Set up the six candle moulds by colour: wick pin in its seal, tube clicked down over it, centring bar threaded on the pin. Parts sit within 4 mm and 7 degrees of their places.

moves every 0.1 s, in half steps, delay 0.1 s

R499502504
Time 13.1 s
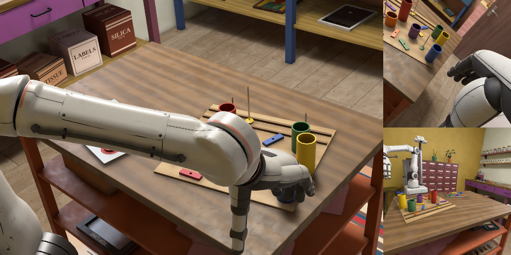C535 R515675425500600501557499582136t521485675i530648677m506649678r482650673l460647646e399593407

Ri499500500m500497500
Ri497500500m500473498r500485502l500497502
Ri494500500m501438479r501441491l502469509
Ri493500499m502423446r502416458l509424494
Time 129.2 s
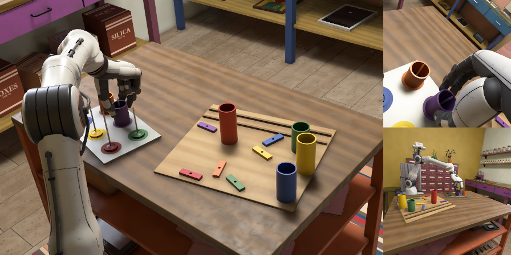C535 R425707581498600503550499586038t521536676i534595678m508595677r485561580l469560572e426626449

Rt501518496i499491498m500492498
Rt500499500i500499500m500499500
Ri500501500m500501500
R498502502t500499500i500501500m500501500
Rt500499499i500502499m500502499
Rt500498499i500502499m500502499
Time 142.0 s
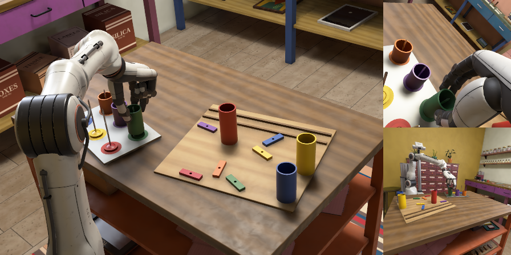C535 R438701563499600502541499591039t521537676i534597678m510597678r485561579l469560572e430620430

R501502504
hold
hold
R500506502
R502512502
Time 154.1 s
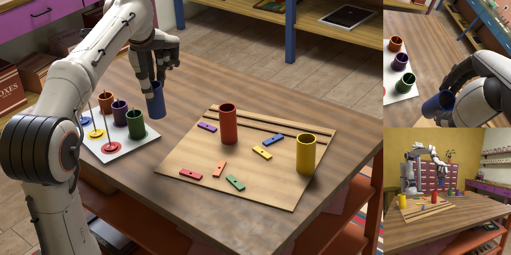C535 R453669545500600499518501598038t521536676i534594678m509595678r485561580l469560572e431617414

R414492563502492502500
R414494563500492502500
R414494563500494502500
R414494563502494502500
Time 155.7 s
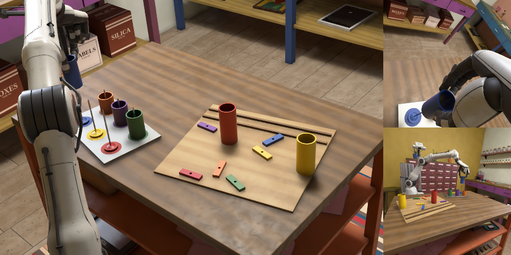C535 R394669586500600500500500600038t521536676i534594678m509595678r485561580l469560572e420632457

R499502504
hold
R498504502
R498512502498500502500
R498524500
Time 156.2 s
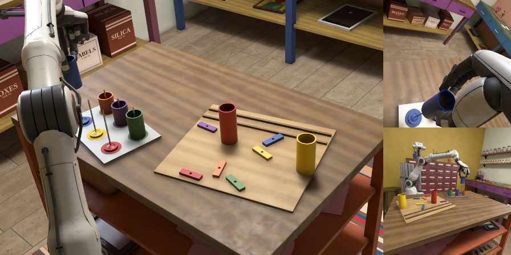C535 R394669586500600500500500600038t521536676i534594678m509595678r485561580l469560572e420631457

R500546500
R500564502
R498576502
R498578502
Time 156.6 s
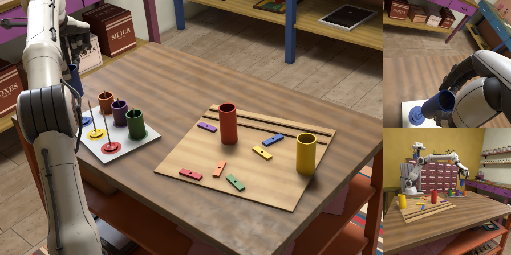C535 R394678585499600500500500600038t521536676i534594678m509595678r485561580l469560572e420630455

R498576502
R501568504
R500552502
R500532502
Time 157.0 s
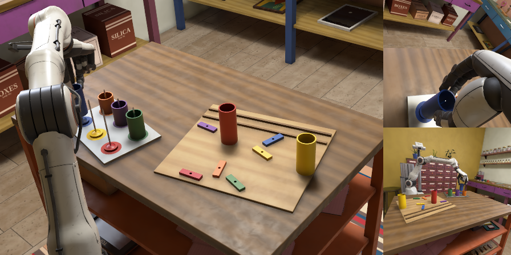C535 R394695585499600500500500600038t521536676i534594678m509595678r485561580l469560572e421629454

R498514502
R499506504
hold
hold
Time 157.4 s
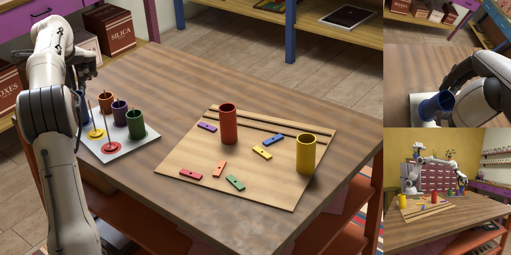C535 R394698585499600500500500600038t521536676i534594678m509595678r485561580l469560572e421629454

R499508504
R499512506
R499516506
R501516504
R500520502
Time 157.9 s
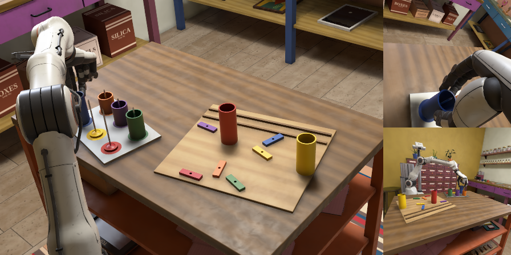C535 R394700586499600500500500600038t521536676i534594678m509595678r485561580l469560572e421630454

R498522502
R498528502
R498536502498500500500
R500544502
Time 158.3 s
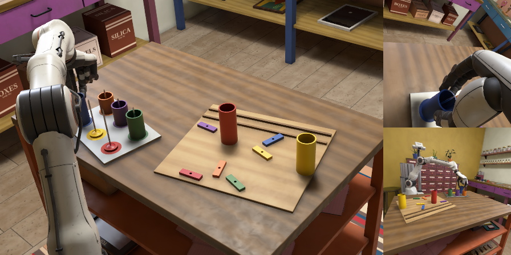C535 R394701586499600501500499600038t521536676i534594678m509595677r485561580l469560572e421629454

R500548502
R500548502
hold
hold
R500540502
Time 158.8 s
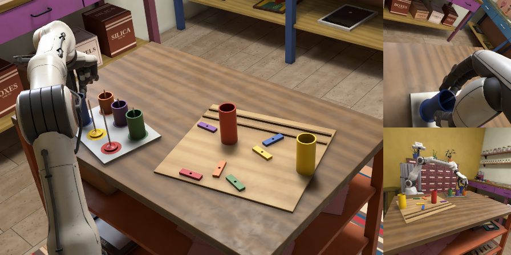C535 R394701586498600501500499600038t521535676i533594677m509594677r485561580l469560572e421630454

R500532502
R498522502
R498512502
R498504502
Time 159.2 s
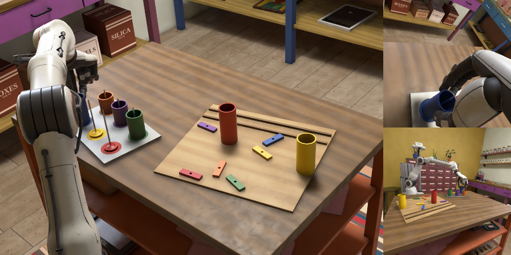C535 R394701586498600500500500600038t521535676i534594677m509594677r485561580l469560572e421630454

R498498502
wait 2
Rt503527493i498488497m499487496
Rt501509498i499496499m500495499
Rt500499500i500501500m500500499
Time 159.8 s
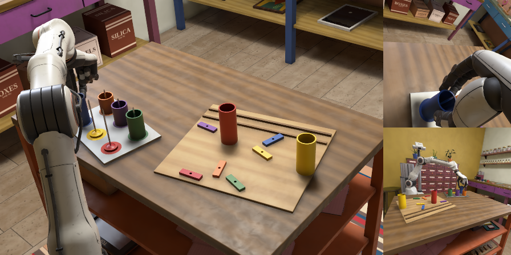C535 R394701586499600500500500600040t521534676i533595678m509596678r485561580l469560572e421630454

Rt500499500m500501500
Rt500498500i500501500m500502500
Rt500498500i500502500m500502500
Rt500495500i500506500m500506500r500499502l500499502
Ri500507500m500506500r500500505
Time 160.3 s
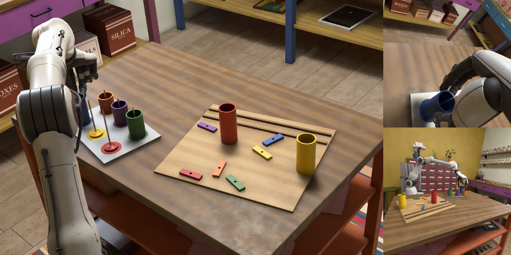C535 R393700586499600500500500600045t521532676i534597678m509598678r485561580l469560572e421630454

Rt500498500i500505500r500498505l501497507
Rr500497509l501499504
Rl501498507
Rr500499507l501499506
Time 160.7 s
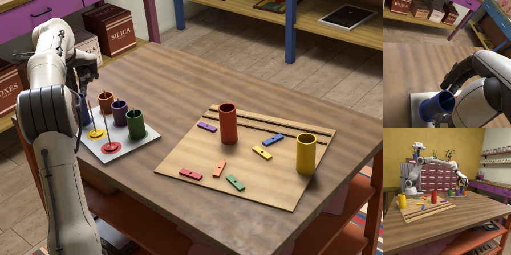C535 R393700586499600500500500600054t521529676i534603678m509604678r486557589l469557579e421630454

Rr500500503
Rr500500503
Rl501500502
R500502502
R500490502
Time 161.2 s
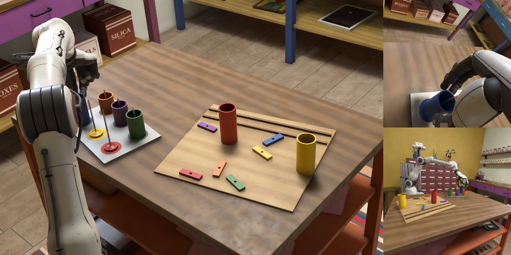C535 R393700586499600500500500600054t521529676i534603678m509604678r486557594l470556584e421630454

R501476504
R501458504
R503446504
R517448495
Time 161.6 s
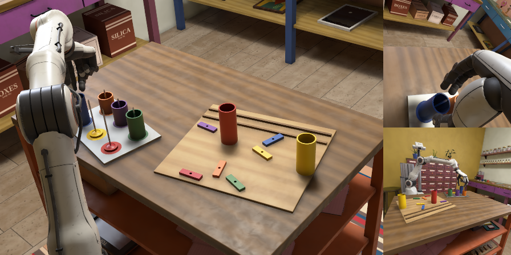C535 R394691585498600500500500600054t521529676i534603678m509604678r486557594l470556585e421629453

R538456487498502500500
R564464474500504500500
R585476464500504500500
R596484458498506500500
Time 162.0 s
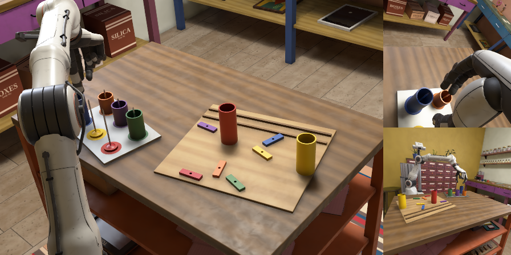C535 R404683580498600500502500600054t521529676i534603678m509604678r486557594l470556585e424626449

R596492460498506498500
R596498460498506498500
R598502457498506498500
R600504457498506498500
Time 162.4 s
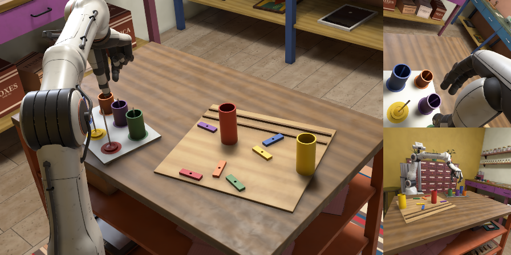C535 R429681569498600500507500600054t521529676i534603678m509604678r486557594l470556585e430621435

R598506457498506498500
R598506457498506498500
R598508457500506498500
R596508458500506498500
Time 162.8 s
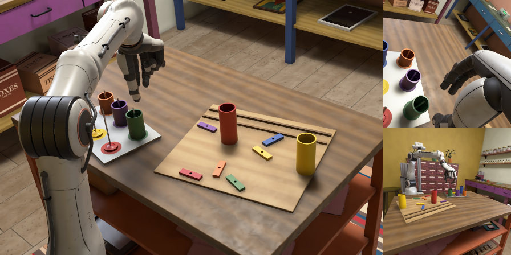C535 R448681560498600500511500599054t521529676i534603678m509604678r486557594l470556585e433619428

R598508457498506498500
R600508457498506498500
R598508457498506498500
R598508457498506498500
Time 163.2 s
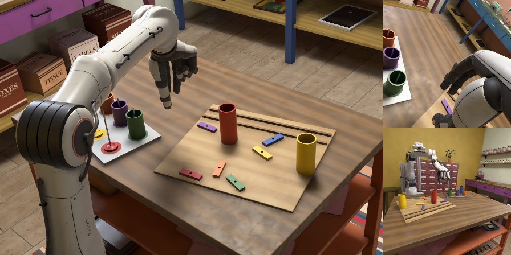C535 R472683548498600501516500599054t521529676i534603678m509604678r486557594l470556585e435618421

R598508459498506498500
R596510460498506498500
R598510457498506498500
R598508457500506498500
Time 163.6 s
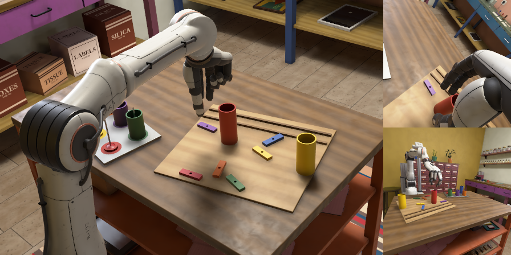C535 R491684540498600500520500598054t521529676i534603678m509604678r486557594l470556585e436618420

R598508459500506498500
R596508458498506498500
R598510457498506498500
R598510457498506498500
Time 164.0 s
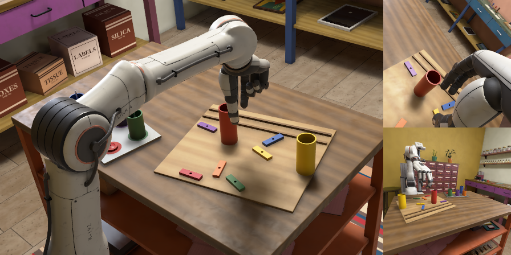C535 R516685528499600500524500597054t521529676i534603678m509604678r486557594l470556585e442619422

R598510457500506498500
R598510457500506498500
R596510460498506498500
R591512463498506498500
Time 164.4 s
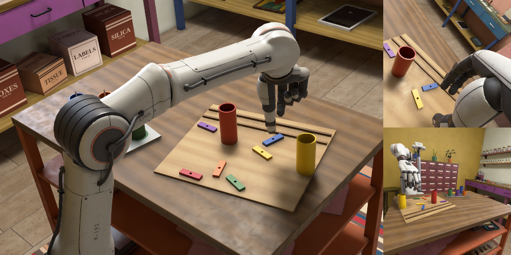C535 R535686519499600501528500596054t521529676i534603678m509604678r486557594l470556585e448620424

R579512467
R554510476500504498500
R532510488
R514506497
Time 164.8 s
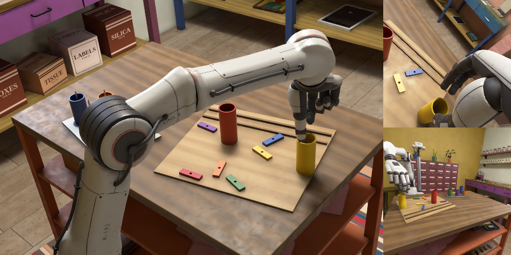C535 R550688512499600500531500595054t521529676i534603678m509604678r486557594l470556585e457623427

hold
hold
hold
R498514502
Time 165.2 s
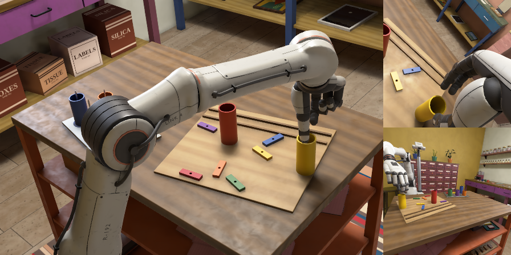C535 R551688511499600500531500595054t521529676i534603678m509604678r486557594l470556585e457623427

R500526502
R500540502
R498548502
R499540504
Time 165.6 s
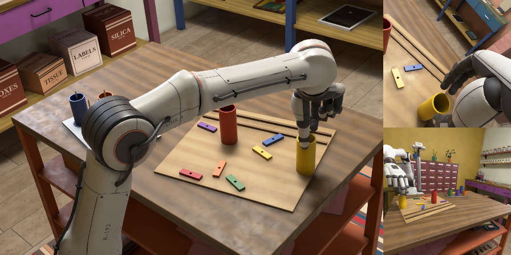C535 R551696511499600500531500595054t521529676i534603678m509604678r486557594l470556585e458623427

R499526504
R498514502
hold
hold
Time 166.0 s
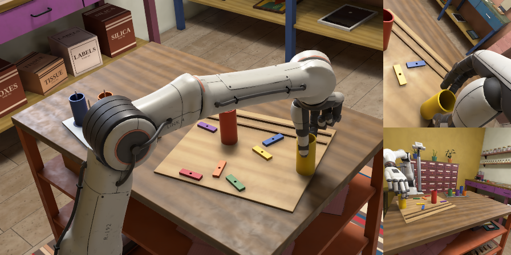C535 R551699511500600500531500595054t521529676i534603678m509604678r486557594l470556585e458623427

Rt501503500i500497500m500497500
Rt501505500i500495500m500495500
Rm500495500
Rt500504500i500495500m500495500
Rt500503500i500495500m500495500
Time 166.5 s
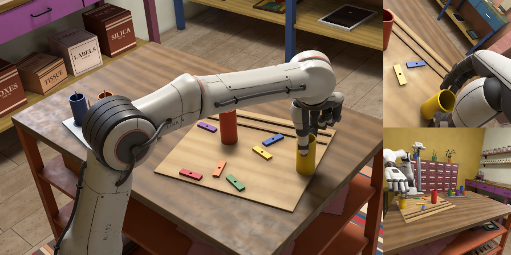C535 R551699511500600500531500595045t522533676i534599678m509599678r486557594l470556585e458623427

Rt500499500i500495500m500499500
Rt500506499i500498499m500497499r500500499l500500499
Rt501521495i499493497m500491496r500500496l500500497
Rt503534490i498487496m500485494l501500496
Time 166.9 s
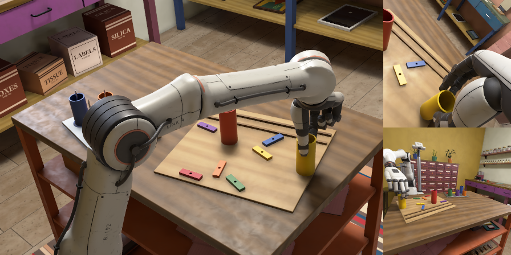C535 R551699511500600500531500595042t521533676i534596678m509597678r486557594l470556584e458623427

Rt503535489i498484496m500484494r500500496l501501496
Ri498483496m499483494r500500496l501501496
Rr500500496
Rr500501496l501501497
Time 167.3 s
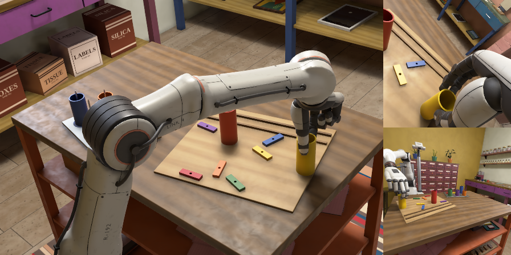C535 R551699511500600500531500595038t522536676i534595678m508597678r486557588l470557579e458623427

Rt503531491i497485496m500484494r500501496l500501497
Rt502523494i498489497m500488496r500501496l500501497
R501500504r500501496l500501497
R501490504r500501496l500501497
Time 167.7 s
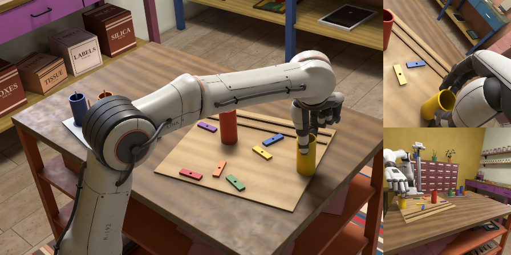C535 R551699511500600500531500595039t522536676i534595678m508597678r486558583l469558575e458623427

R499476504r500501497
R489468506
R474464513r499502499l500501499
R450466524t502527492i498487496m500486495
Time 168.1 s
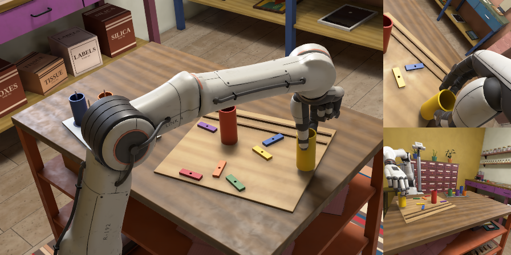C535 R549694512499600500531500595039t522536676i534595678m508597678r486559580l469559573e456623426

R425468532t503531491i498485496m500484494r499502499
R409472537t503534490i497484496m500483494
R404474540
R402478541
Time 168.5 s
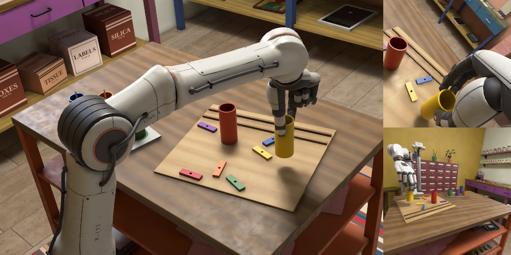C535 R535687518500600500531500595038t522536676i534595678m508597678r485561579l468560572e448620424

R402480541i498483495
R402480541
R400480543
R402482543
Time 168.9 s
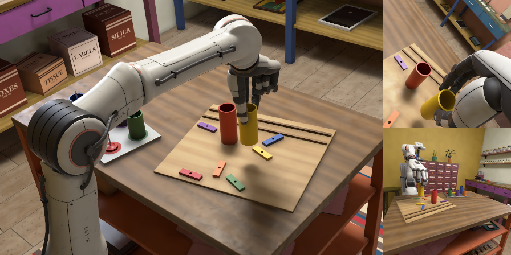C535 R511681527500600500531500595038t522537676i534595678m509597678r485561579l468560572e437618418

R400482541
R402482541
R400482541
R402484543
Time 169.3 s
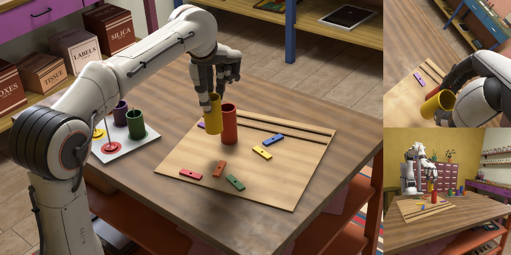C535 R492677535500600500531500595038t522537676i534595678m509597678r485561579l468560572e433617415

R400484543
R400486541
R400484541500500500500
R400484543
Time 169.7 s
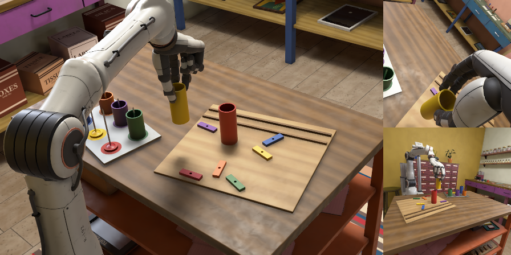C535 R467673544500600500531500595038t522537676i534595678m509597678r485561579l468560572e431617415

R400486543
R402486541500498502500
R400484541
R402486541
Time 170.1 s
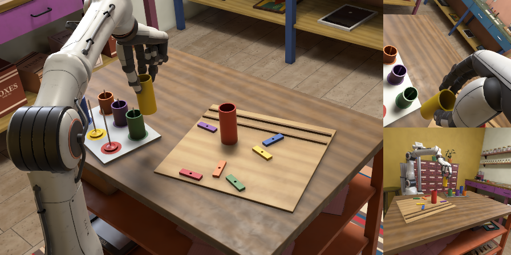C535 R448669552501600500531500595038t522537676i534595678m509597678r485561579l468560572e431618419

R400488543
R400488543
R400488543
R410490539
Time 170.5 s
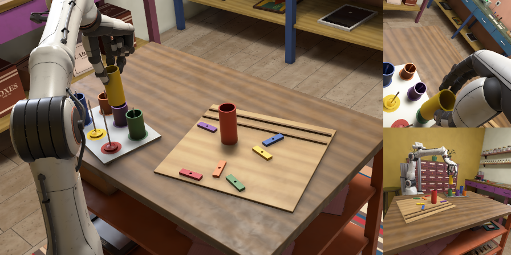C535 R426666560500600500531500595038t522537676i534595678m509597678r485561579l468560572e428619428

R423494533
R446498524
R466502516
R485504509
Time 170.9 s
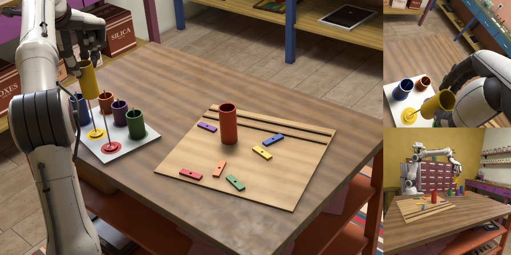C535 R409664567500600500531500595038t522537676i534595678m509597678r485561579l468560572e424622437

R495502505
hold
hold
R500514502500500502500
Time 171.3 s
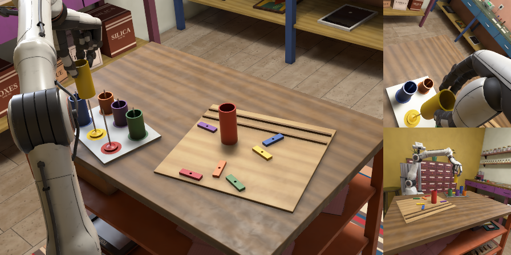C535 R407664568500600500531500595038t522537676i534595678m509597678r485561579l468560572e424622438

R500528500
R500550502502500502500
R499568504t504534489i497483495
R498582502
